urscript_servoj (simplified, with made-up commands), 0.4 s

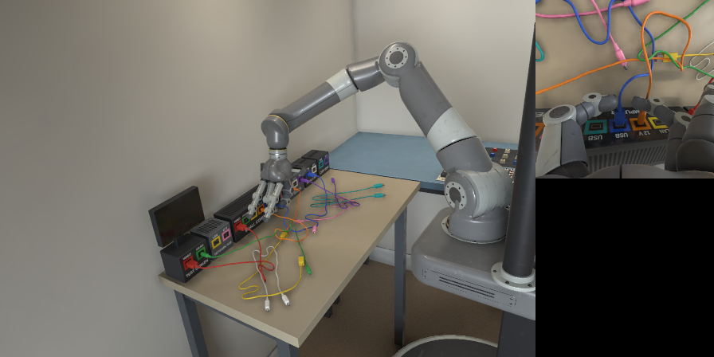R joints 34 42 53 94 -43 70 -94, 625 92 43, -3 20 -98, -15 97 21, 21, tips 0 -23 158, 30 125 157, 0 21 160, -30 125 157. Torso joints 606. Base. Camera -143 940 653, 63 -67 -40, -76 -64 -13
servoj([0.5860, 0.7265, 0.9240, 1.6479, -0.7455, 1.2133, -1.6480])
rq_move(220)
set_thumb([0.000, -0.023, 0.158])
set_index([0.030, 0.125, 0.157])
set_middle([0.000, 0.021, 0.160])
set_ring([-0.030, 0.125, 0.157])
set_torso([0.606])
set_base([0.000, 0.000, 0.0000])

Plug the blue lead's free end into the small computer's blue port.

servoj([0.5874, 0.7272, 0.9232, 1.6501, -0.7462, 1.2099, -1.6475])
rq_move(239)
set_thumb([0.000, -0.017, 0.158])
set_index([0.030, 0.125, 0.156])
set_middle([0.000, 0.014, 0.160])
set_ring([-0.030, 0.126, 0.156])
